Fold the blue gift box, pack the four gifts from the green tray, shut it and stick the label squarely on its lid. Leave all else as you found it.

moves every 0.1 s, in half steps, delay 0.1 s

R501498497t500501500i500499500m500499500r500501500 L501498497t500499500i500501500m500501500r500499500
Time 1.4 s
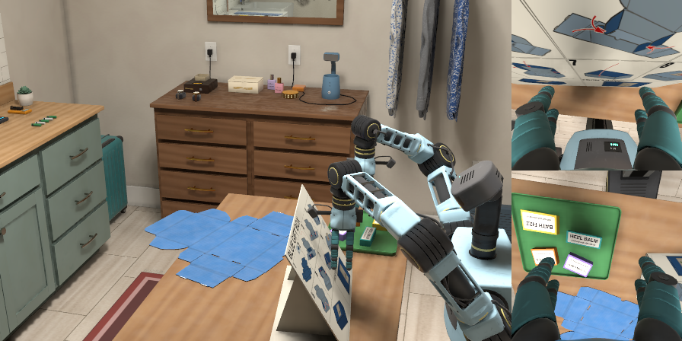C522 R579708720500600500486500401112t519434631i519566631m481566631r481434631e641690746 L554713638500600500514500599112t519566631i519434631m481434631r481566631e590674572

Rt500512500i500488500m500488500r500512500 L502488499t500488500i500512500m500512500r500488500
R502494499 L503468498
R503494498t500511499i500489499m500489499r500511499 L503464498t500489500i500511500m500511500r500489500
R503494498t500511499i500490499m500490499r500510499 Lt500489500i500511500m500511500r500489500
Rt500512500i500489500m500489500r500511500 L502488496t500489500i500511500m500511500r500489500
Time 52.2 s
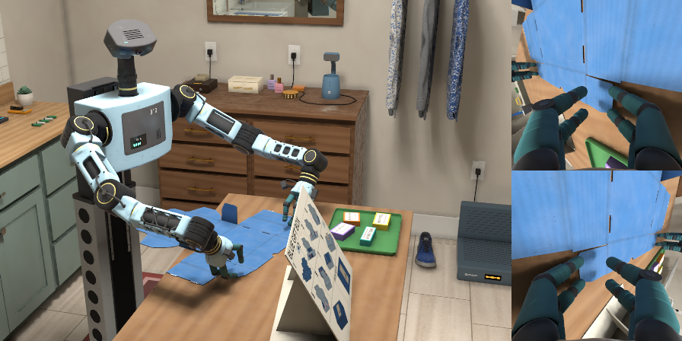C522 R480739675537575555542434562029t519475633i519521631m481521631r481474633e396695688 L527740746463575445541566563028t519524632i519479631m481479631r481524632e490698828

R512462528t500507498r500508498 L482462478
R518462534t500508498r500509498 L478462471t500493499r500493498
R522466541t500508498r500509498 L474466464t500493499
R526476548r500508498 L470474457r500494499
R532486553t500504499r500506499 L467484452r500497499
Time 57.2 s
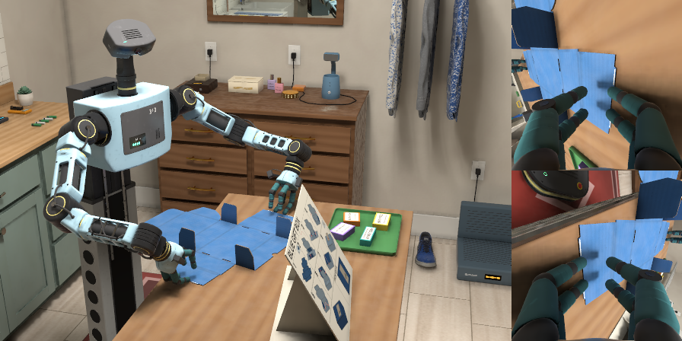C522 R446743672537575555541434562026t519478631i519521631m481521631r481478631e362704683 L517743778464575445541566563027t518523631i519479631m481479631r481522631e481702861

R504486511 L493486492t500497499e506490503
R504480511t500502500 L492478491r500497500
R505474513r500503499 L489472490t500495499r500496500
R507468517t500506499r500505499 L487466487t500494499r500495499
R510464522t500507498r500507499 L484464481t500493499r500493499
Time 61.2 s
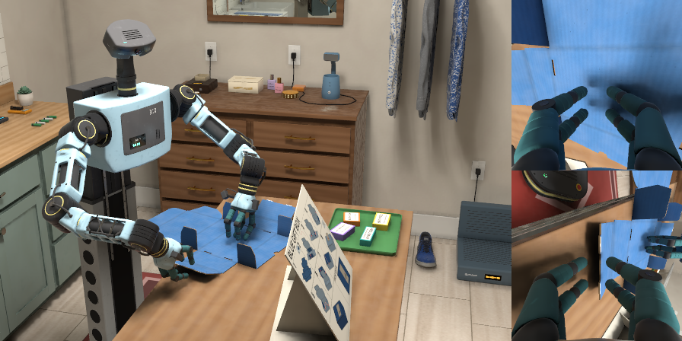C522 R445739670537574556540433562025t519480631i519521631m481521631r481479631e361703682 L482744726477592467550540577024t519520631i519479631m481479631r481520631e483706819

hold
hold
Lt499503501r500504501
Lt499504501
R502506503t500504500i500496500m500496500r500505500 Lt499504502r500505502
R508520514 Lt500505502r500506502
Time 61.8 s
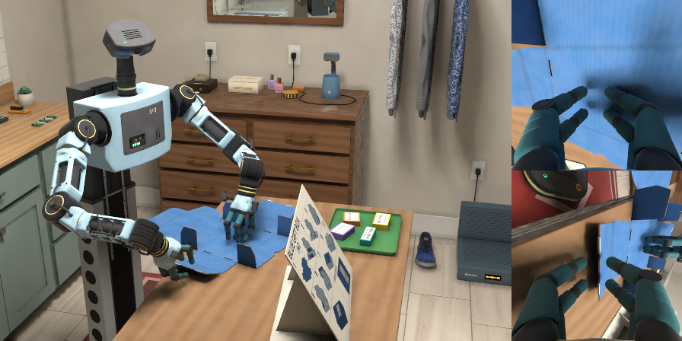C522 R445739670537574556540433562024t519480631i519521631m481520631r481479631e361703682 L482745726478592467550540577022t519518630i519479631m481479631r481518630e482706819

R516530528t500505500i500496500m500496500r500505500
R528530544t500504500i500496500m500496500r500505500 Lt500505502r500506502
R534520554t500504500i500496500m500496500r500505500 Lt500506502r500507502
R534512554502500499500t500504500i500496500m500496500r500505500
R527508547t500505500i500496500m500496500r500505500 Lr500507502
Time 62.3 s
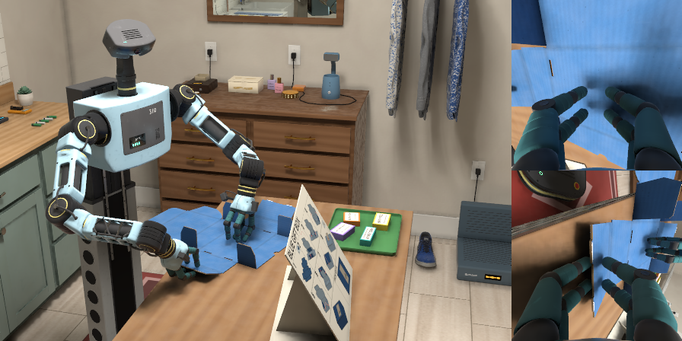C522 R450744678537574557540433562010t519487631i519514631m481514631r481488631e363706684 L482744726478592467550540577023t519519631i519479631m481479631r481519631e482706819

R517506529503500498500t500505500i500496500m500496500r500505500 Lt500506502r500508502
Rt500505500i500496500m500496500r500505500 Lt500507502
Rt500505500i500496500m500496500r500506500
R502500503493500504500t500502500i500496500m500496500 Lr500508502
R508494509474500515500t500503499i500496499m500496499r500505498 Lt500507502r500509502
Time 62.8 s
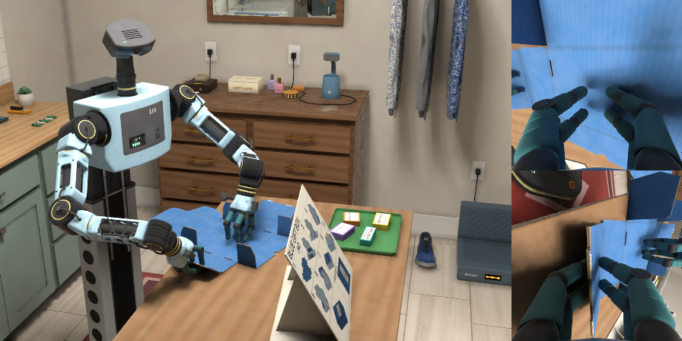C522 R453744682537573557540432561000t519493632i519510631m481510631r481493632e364707685 L482744726478592467550540577024t519520631i519479631m481479631r481519631e482706819

R512488516455500529500t500515491i500477487m500477487r500523485
R517484525439500538500t500526482i500463471m500463471r500538469 Lt500507502
R519486528437500542500t500530477i500458462m500458462r500543459
R519486528441500537500t500529478r500542460
R519482528451500531500 Lr500509502
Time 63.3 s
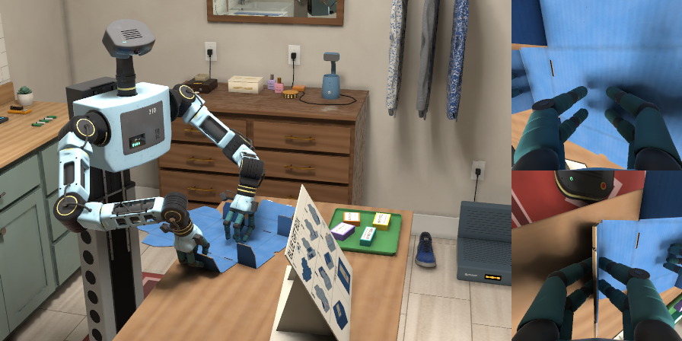C522 R454742685519594529551465579000t519495630i519507630m481507630r481495631e369704683 L482744726478592467550540577024t519520631i519479631m481479631r481520631e482706819

R518462527469500518500t500528479 Lt500507502
R519444528484500509500
R521432536e540470493
R528432544e541462490
R534438554e546456491 L500518504498500501500
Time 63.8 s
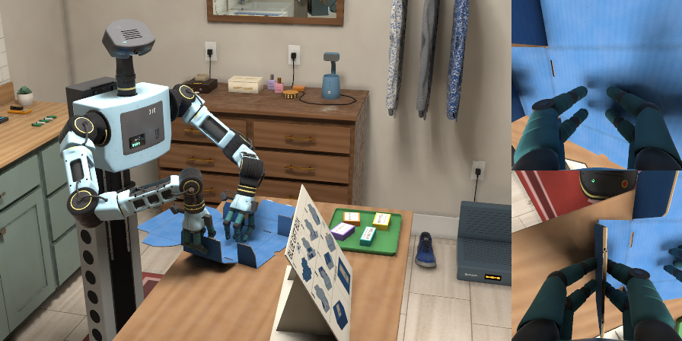C522 R457732689508599511554486583000t519496629i519507630m481507630r481495630e379699682 L482744726478592467550540577025t519521631i519479631m481479631r481521631e483706819

R538448561e551458496
R539462563e550466503
R536476558e544472504
R523488540t500527481m500458462r500541462
hold
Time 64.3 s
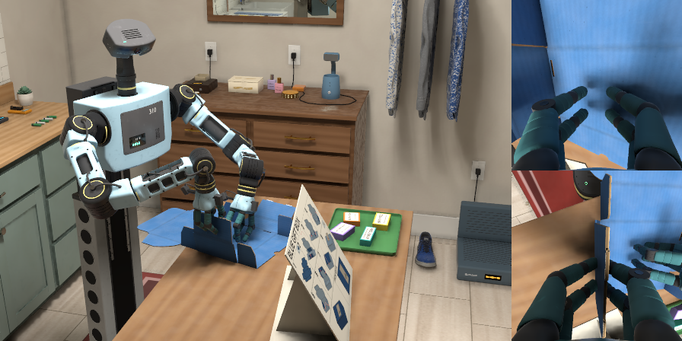C522 R465723701508599511554487583000t519496629i519508630m481508630r481496630e389692682 L482744726478592466551540576024t519520631i519479631m481479631r481520631e482706819

L499516503
hold
hold
R488504484t500518489i500469478m500469478r500530478
R476510463t500505498i500492496m500492496r500508496
R464520447505500497500t500498500i500501500m500502500r500498500
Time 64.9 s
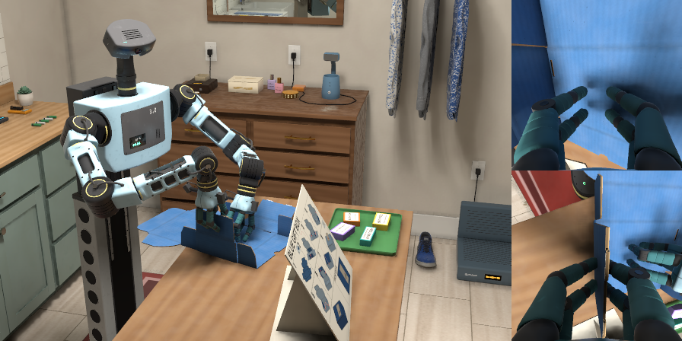C522 R465723701508599511554486583000t519496629i519508630m481508630r481495630e387691681 L482744726478592466550540576024t519520631i519479631m481479631r481520631e482706819

R461528442509500495500t500496500i500503500m500503500r500496500 L503510510r500509502
R463532445516500491500t500493500i500506500m500506500r500491500 L526478545495500503500t500508502
R469526451521500488500t500486501i500512500m500512500r500485500 L553440585491498505500
R473500462521500485500i500509500m500509500r500488500 L574410621488498507500r500505501
R477470469516500488500t500493501r500493500 L582402640487500510500t500496499r500496499
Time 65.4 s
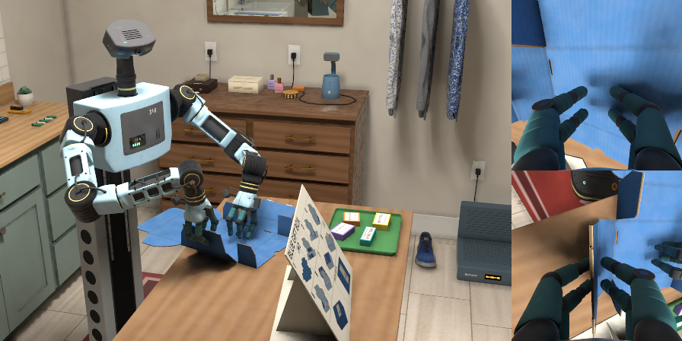C522 R458728690512597519553477582012t519487630i519515631m481515631r481486631e377693678 L485741730477591465550542576031t519527633i519479631m481479631r481527633e484705825

R480438477506500494500 L591424651484502512500t500493498r500493498
R491422489 L599450660480502514500
R522432538505500497500 L605470666479502515500
R559458593512500493500 L605486666477500516500
R583494632516500491500 L598530654468500521500r500499500
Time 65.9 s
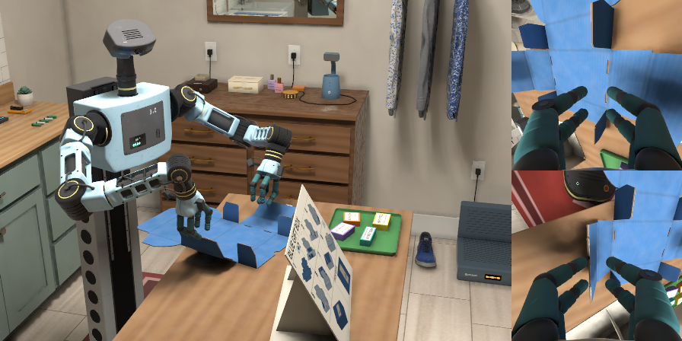C522 R456717687518595525552469580025t519480631i519521631m481521631r481479631e374690676 L504726760471584454546555570025t519521631i519479631m481479631r481522631e487699852

R590524644516500491500 L584576631461500525500
R588556641 L544596571468500521500
R582574631 L504584511e485524495
R557562592 L483554480
R527536549
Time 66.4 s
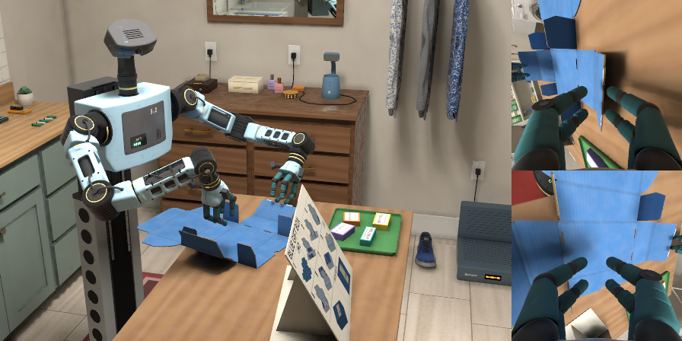C522 R476723717521592534550460577025t519480631i519521631m481521631r481479631e392697687 L518738780459567438536575556025t519521631i519479631m481479631r481521631e480701863

hold
hold
hold
hold
R499504498
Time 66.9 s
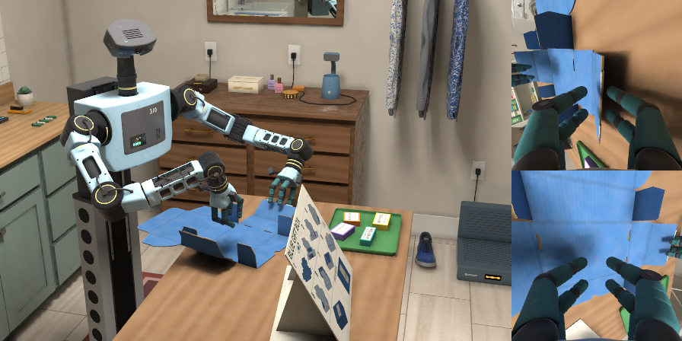C522 R478725721522591534550460577025t519480631i519521631m481521631r481479631e393698688 L516740779459567438536574556025t519521631i519479631m481479631r481521631e480701863

hold
L496500500
hold
L496500500
hold
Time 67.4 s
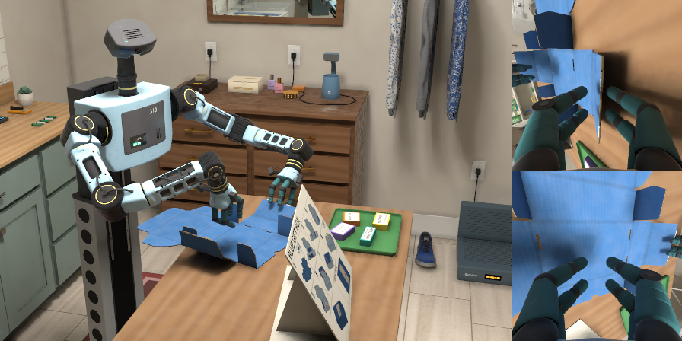C522 R478726720522591534550459576025t519480631i519521631m481521631r481479631e393698688 L516740779460567438536574556025t519521631i519479631m481479631r481521631e480701863

hold
R507534517 L493506492502500499500t500495500i500505500m500505500r500495500
R518566531 L488512484505500497500
R529594545 L485516479506500494500t500495500i500505500m500505500r500495500
R529596545 L485516479508500493500t500495500i500505500m500505500r500495500
R520584534 L485516479508500493500t500495500i500505500m500505500r500495500
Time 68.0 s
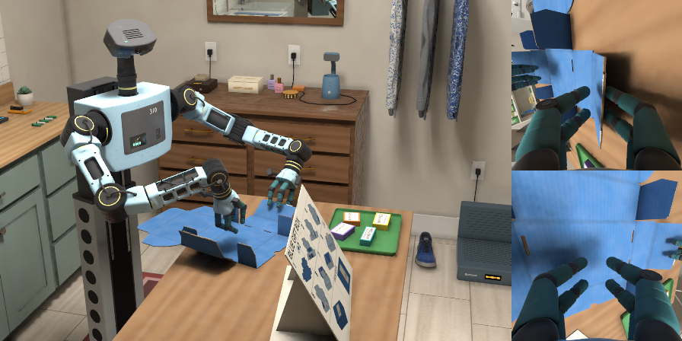C522 R482736725522591534550460576025t519480631i519521631m481521631r481479631e396702693 L515741777461569439538572558015t519515631i519484631m481484631r481516631e480702862

R508562518 L483516480509500495500t500495500i500505500m500505500r500495500
R501538506 L488512484t500495500i500505500m500505500r500495500
Lt500495500i500505500m500505500r500495500
Rt500498501 Lt500501500i500505500m500505500r500495500
Rt500496502r500496502 L499500498502500499500t500502500i500505500m500505500r500495500
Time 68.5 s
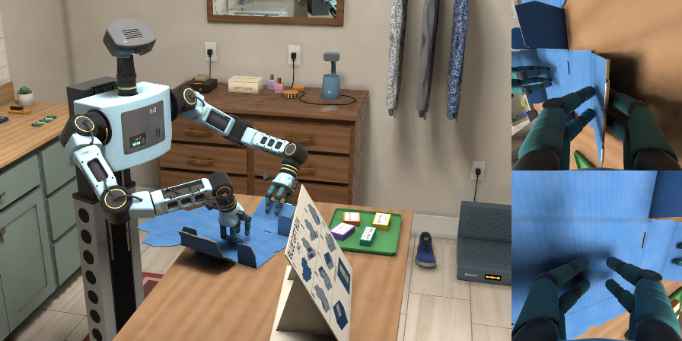C522 R484744728522591534550460577021t519483629i519521631m481521631r481483629e397704695 L513744774463573443540568561001t519509631i519491631m481491631r481509631e480703861

Rt500495502r500495502 L498488497509500495500t500492497i500509496m500510496r500491496
Rt500494503r500494503 L495474491516500488500t500478489i500527482m500527482r500472482
Rt500493503r500493503 L491456484528500481500t500469480i500539466m500539466r500459465
L484444477537500476500t500469477i500541460m500542459r500457460
Rt500492503r500492503 L478436467544500472500i500541461m500541461r500458461
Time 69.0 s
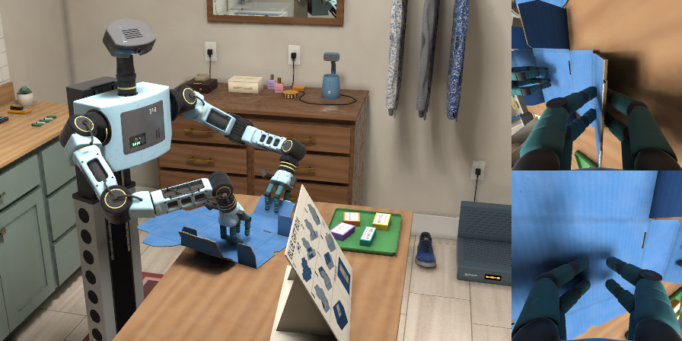C522 R484744728522592533550460577022t519482630i519521631m481521631r481483630e397703695 L512739772468581451544559568000t519507630i519495630m481495631r481507631e483699859

Rr500492503 L473434458547500470500t500470478
Rt500492503r500491503 L468438449551500468500
Rt500491502 L464444442549500469500r500459462
Rt500491502r500491502 L462454439537498476500e533472395
Rr500490502 L461464437522498487500e526466415
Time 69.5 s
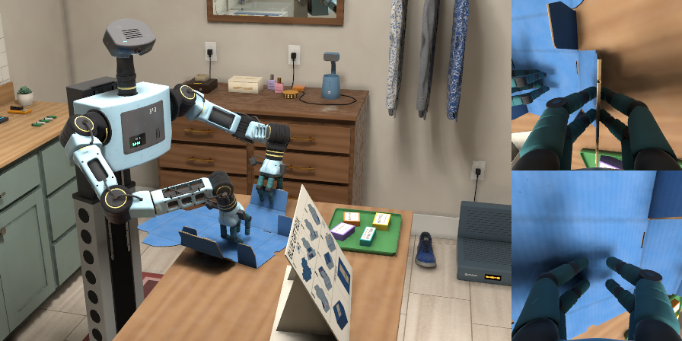C522 R484744728522592533550460577023t519482631i519521631m481521631r481482631e397703695 L507728765486597478553526581000t519507630i519495630m481495630r481506630e490696846

Rt500490502 L464476442510500494500e519472433
L468484449
Rr500490502 L479492464
hold
Rt500490503r500489503
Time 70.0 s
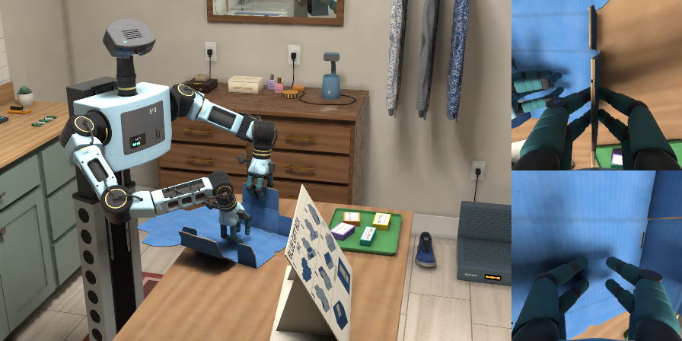C522 R484744729522592533550460577024t519481631i519521631m481521631r481481631e397704695 L500723754493599489554513583000t519506630i519495630m481494631r481506630e493692832

hold
hold
Rt500490502 L512504516t500484491i500525484m500525484r500476485
L526510536t500501500i500501500m500499500r500499500
Rr500489502 L536520553495498503500t500502500i500498500m500498500r500502500
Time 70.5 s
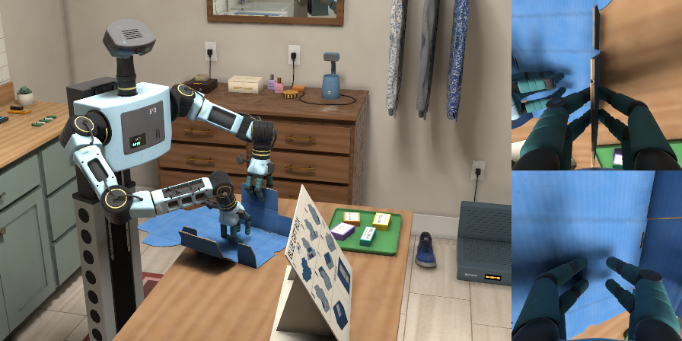C522 R484744729523591534550460577024t519480631i519521631m481521631r481480631e397704695 L501723756493599489554513583000t519507630i519493631m481493631r481507630e493692834

Rt500489502 L540528560491500508500t500504500i500496500m500497500r500504500
L536532558484500512500t500510500i500489499m500489499r500510500
Rr500488502 L532528551479500515500t500514500i500487499m500487499r500513500
L527502542479500512500t500508501i500490500m500490500r500509500
L523472535484500509500i500495500
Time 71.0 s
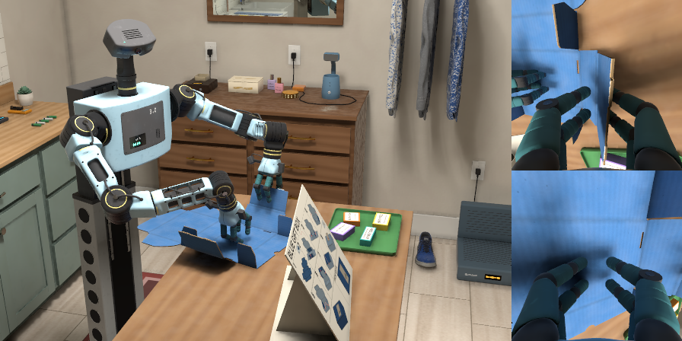C522 R484744729523591533550460577025t519480631i519521631m481521631r481480631e397704695 L507728766486597479553525581021t519520630i519482631m481482631r481518631e492693846

L518440527493500504500m500499500
L504422519500500500500
L455434510507500496500
L403460504510500494500
Rt500489503 L368496497516500491500
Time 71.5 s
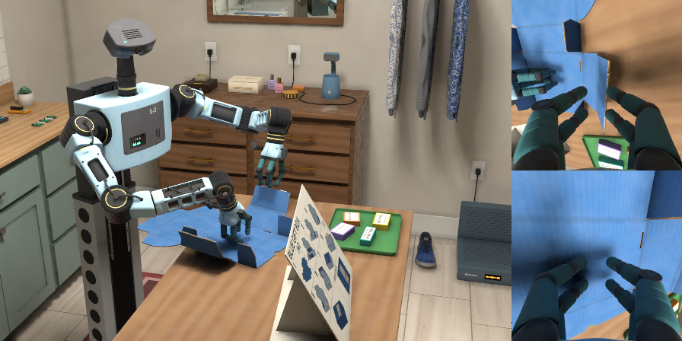C522 R484744729522592534550460577025t519480631i519521631m481521631r481480631e397704695 L507715771485596476552528580025t519520631i519479631m481480631r481520631e492689852

Rr500488503 L357522489523500489500e507500473
L360550476532500483500e519488438
L374572468538500478500e526474406
L414584472531500482500e519484422
L453580484519500489500
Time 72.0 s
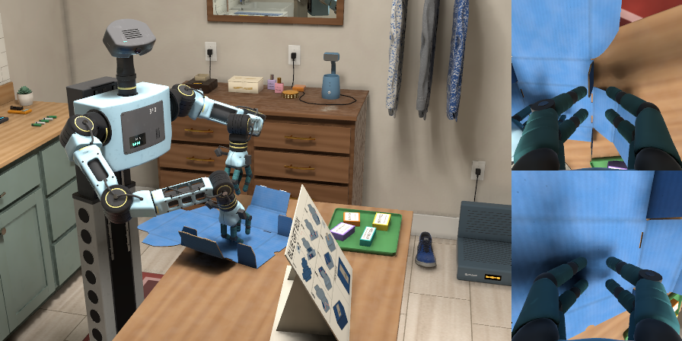C522 R484744729522591534550460577025t519480631i519521631m481521631r481480631e397703695 L478724767499600497554503584025t519520631i519479631m481480631r481520631e495687841

L483556494
L496530500
Rr500488502
Rt500489502
hold
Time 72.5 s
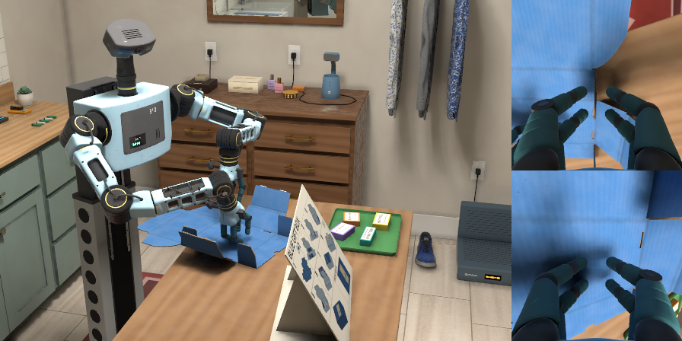C522 R484744729522591534550460577025t519480631i519521631m481521631r481480631e397703695 L476731767500600500554500584025t519520631i519479631m481480631r481520631e494689840

hold
hold
Rr500488502
L501502497
Rt500488502
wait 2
R496462498r500488502 L500536496t500495500i500504500m500504500r500496500
R492406495e511460475 L500566493
R473368486500500500500r500492501e501452462 L499574494t500495500i500504500m500504500
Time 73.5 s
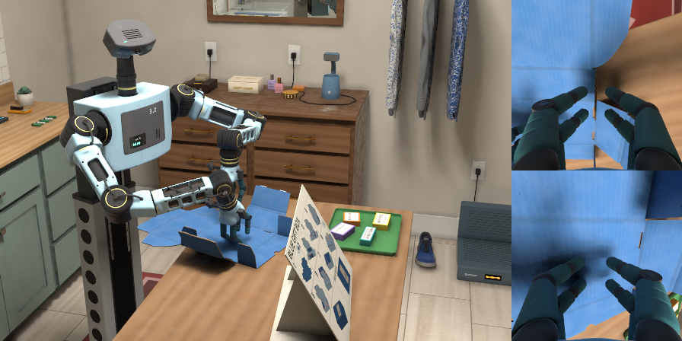C522 R484739728522592534550460576034t519470633i519521631m481521631r481471633e398702694 L477735766500600500554500584019t519517631i519482631m481482631r481518631e494690840

R441368475497500502500t500506499r500506499 L496556498t500495500i500504500m500504500r500496500
R398398453491500505500t500510498r500509498 L494534501t500495500i500504500m500504500r500496500
R367428437489500509500t500509498r500509498 L496518500t500495500i500504500m500504500r500496500
R349448424486502511500t500505499r500505499 Lt500495500i500504500m500504500r500496500
R341456420487502513500 Lt500495500i500504500m500504500r500496500
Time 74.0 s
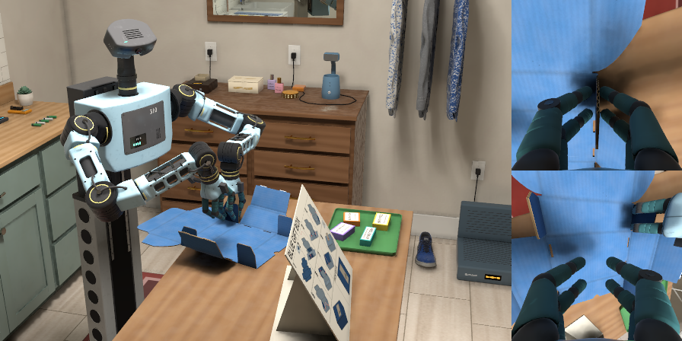C522 R468719721521593529552464578027t519478631i519521631m481521631r481478631e390696685 L476743766500600500554500584007t519510631i519487631m481487631r481513631e493693840

R340456418485502514500e374444440 Lt500501500i500504500m500504500r500496500
R339456421485502514500e362430447 Lt500502500i500504500m500504500r500496500
R339456421485502514500e356418460 L493500504500496500500i500504500m500499500r500496500
R339456421488502514500 L486500508500490500500i500504500r500496500
R339456421488502514500 L477498511500480500500i500505500m500498500r500501500
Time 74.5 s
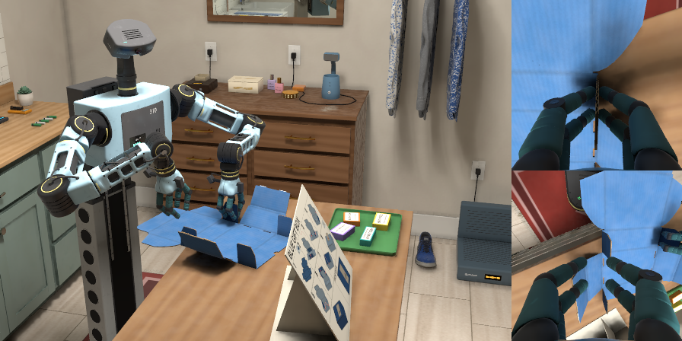C522 R432709702514597517556477580025t519479631i519521631m481521631r481479631e355683673 L476743766500600500553500585002t519510631i519492631m481490631r481508631e492693840

R348458427487502513500 L468498517500472500500t500487494i500518491m500519491r500483491
R389470449490500511500 L460500519500464500500t500476486i500533476m500536477r500467476
R438484474 L454500520500456500500t500469477i500541461m500542463r500459462
L454502516500452500500t500470478m500541464r500460463
R497500499499500503500 L455502510500450500500
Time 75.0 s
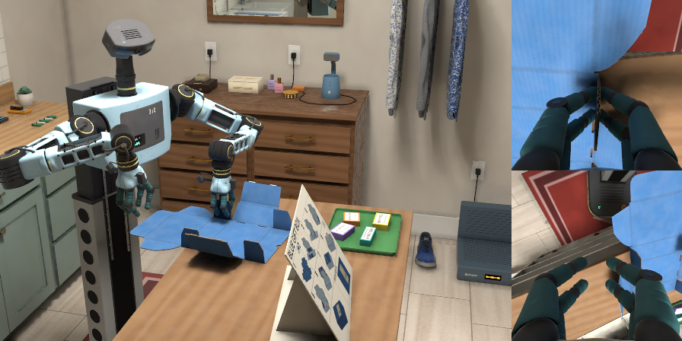C522 R412703692509599512557485581025t519479631i519521631m481521631r481479631e333667676 L468742769500600500529500596000t519507629i519495630m481493630r481505630e491695842

L456504508500450500500r500460464
L455502506500450500500t500471480
L457502502500450500500
L462502499501450502500
L466502494501452502500
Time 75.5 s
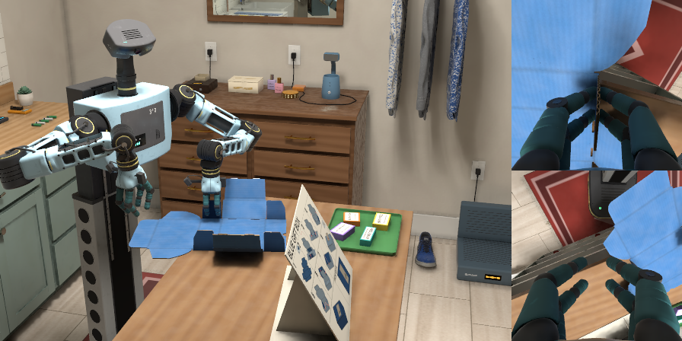C522 R412703692508599511558486581025t519479631i519521631m481521631r481479631e333667676 L459742769500600500493500600000t518507630i519495630m481493630r481505630e489700839

L472502491500452500500e497506476
L474502487500452500500e503496473
L478502487498450501500e505492474
L482502485498450501500e507488473
L488502484498450501500e507488473
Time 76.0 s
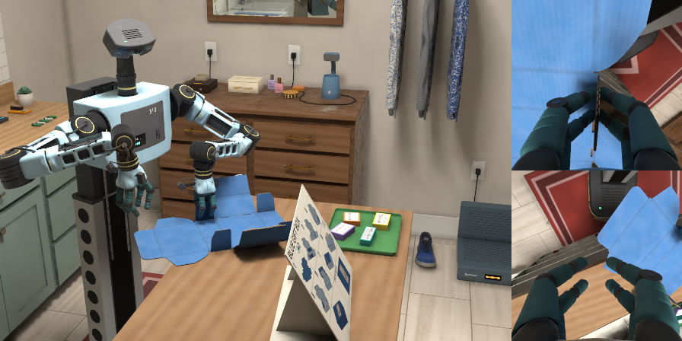C522 R412703692508599511558486581025t519479631i519521631m481521631r481479631e333667676 L454742767500600500459500591000t518507629i519495630m481493630r481505630e488701834

L492502482500450500500
L498502480500450500500
L501502478500450500500e497502479
L506500478498450501500e504490479
L511502480498450501500e507486480
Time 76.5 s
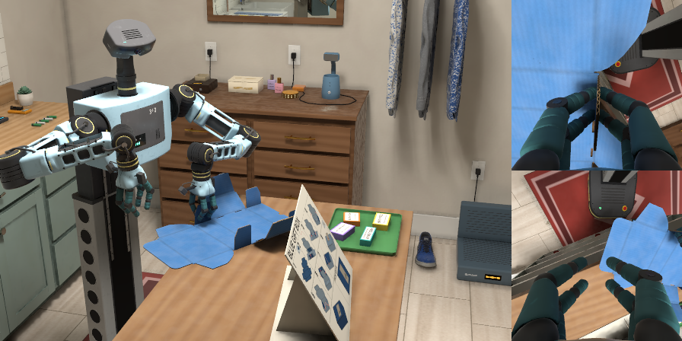C522 R412703692508599511558486580025t519479631i519521631m481521631r481479631e333667676 L453742763500600501432500573000t518507629i519495630m481493630r481505630e488701830

L516500479500450500500
L521502481500450500500
L524502481499452498500
L526504485499456498500
L525504487497462499500
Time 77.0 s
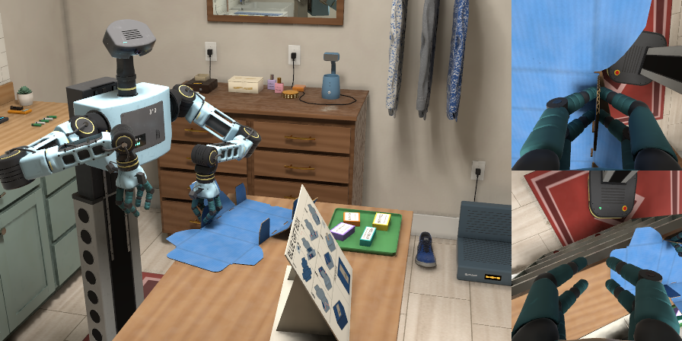C522 R412703692508599511558486581025t519479631i519521631m481521631r481479631e333668676 L457742758500600501409500542000t518507629i519495630m481493630r481505630e488700827

L523506491498470501500
L516506495500478500500
L511504498500486500500
Lm500541463r500461465
hold
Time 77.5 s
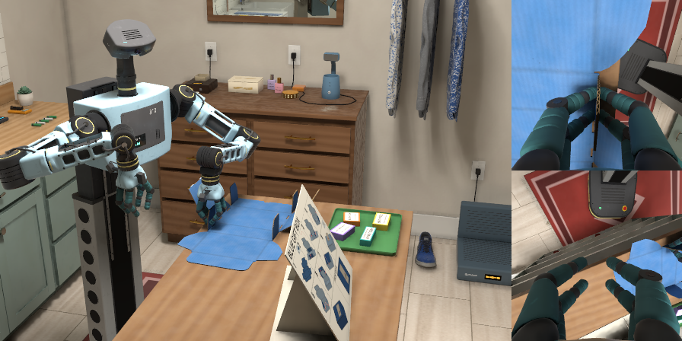C522 R412703692508599511558486580025t519479631i519521631m481521631r481479631e333668676 L461743756499600500404499527000t518507629i519495630m481493630r481505630e488701827

L499502503499500498500
hold
hold
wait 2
R498502504
R496502505 L499500505
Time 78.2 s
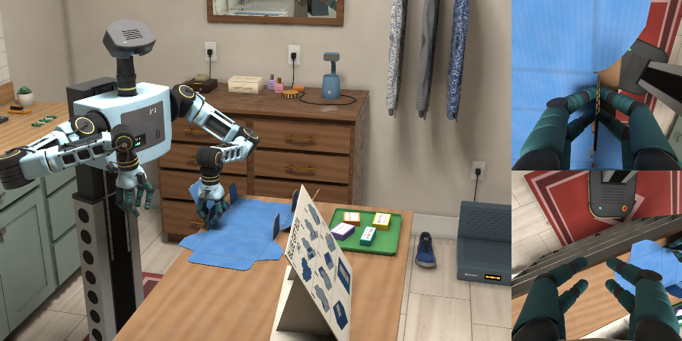C522 R412703692508599511558486581025t519479631i519521631m481521631r481479631e333667676 L461743756500600500404500527000t518507629i519495630m481493630r481505630e488701827

hold
hold
L499502503
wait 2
Lt500484492i500524485m500525485r500477486
Lt500501500i500501500m500499500r500499500
Lt500502500i500498500m500498500r500502500
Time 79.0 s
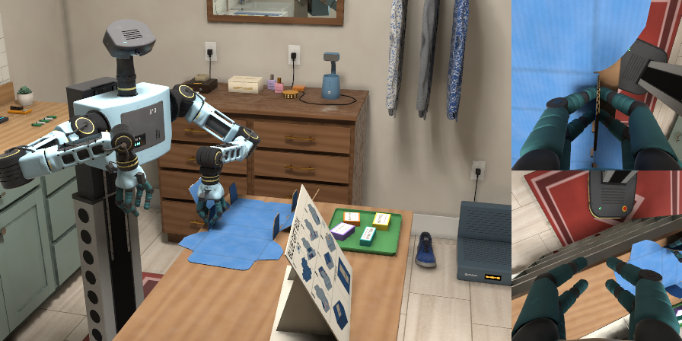C522 R411703692508599511558486581025t519479631i519521631m481521631r481479631e333667676 L461743756500600500404500527000t518508630i519494631m481492630r481506630e488701827

Lt500504500i500496500m500496500r500504500
Lt500510500i500487500m500490500r500511500
Lt500512500i500485499m500488500r500514500
Lt500507501i500490500m500492501r500510501
hold
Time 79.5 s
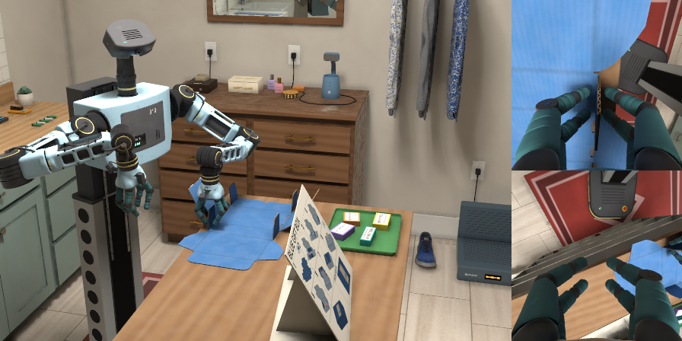C522 R411703692508599511558486581025t519479631i519521631m481521631r481479631e333667676 L461743756500600500404500527022t518520630i519482631m481482630r481518630e488701827

hold
Lm500499500
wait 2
R498496501e503496498 L499498503e502490499
R498484501e503482498 L499484503e502478499
R499466503e503466498 L499466503e503460498
R498448504e505456497 L499448503e502448496
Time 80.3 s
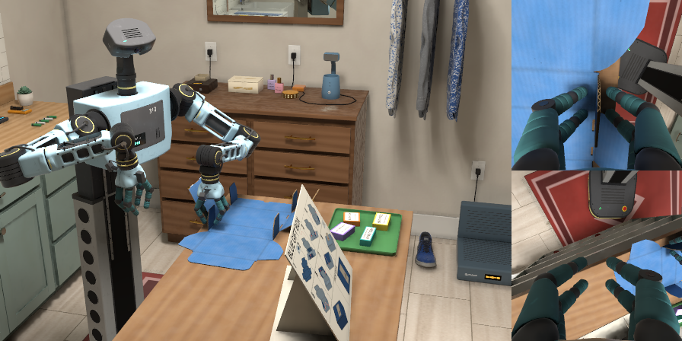C522 R411701692508599511558486580025t519479631i519521631m481521631r481479631e333666676 L461742756500600500404500527024t518520631i519480631m481479631r481521631e488700827

R498436504e508450498 L499438503e504440495
R498438504e508450498 L501438502e502440496
R499442503e508448498 L501444502e502440496
R499454503e503448498 L499454503e500444500
R499470503e502456499 L499472503e500456500
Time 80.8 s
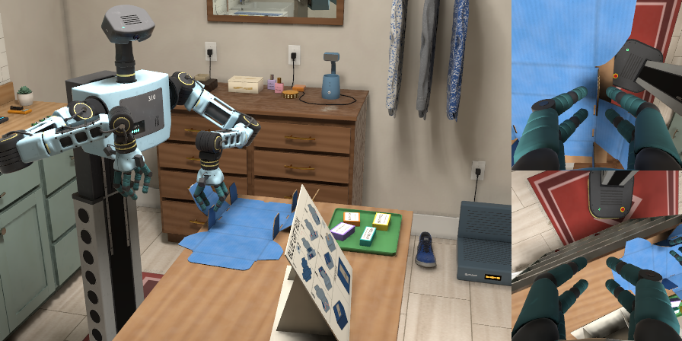C522 R411688692508599511558486580025t519479631i519521631m481521631r481479631e333654676 L461728756500600500404500527024t518520631i519480631m481479631r481521631e488687827

hold
L499498503
hold
hold
R536516518503500498500 L505452501498506501500e522460490
